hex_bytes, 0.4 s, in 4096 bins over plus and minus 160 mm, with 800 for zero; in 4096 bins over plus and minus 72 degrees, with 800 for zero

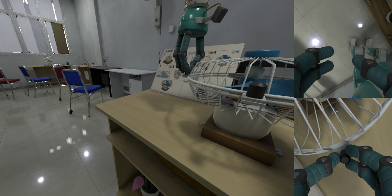R 129 25 340, 0 100 0, -90 0 -43, 5, tips 0 -12 145, 12 11 146, -12 10 146. L -283 -98 129, 0 100 0, 99 0 13, 25, tips 0 22 145, 12 -21 146, -12 -21 146. Base. Camera 197, 0 34 94, 100 0 0

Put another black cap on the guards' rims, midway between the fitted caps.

800800800800800800EE580077982D80086A81A80088E82D800800800800800800CC2800800800800800800800800800800800800
